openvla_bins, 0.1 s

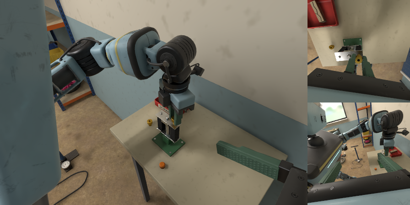R 60 98 209, -66 -20 73, 71 -51 49, 110. L 66 48 517, 7 74 67, 41 59 -70, 20. Base. Camera 541, -7 -74 -67

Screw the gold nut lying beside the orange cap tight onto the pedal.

128 128 128 128 128 128 255 128 128 128 131 159 156 1 128 128 128
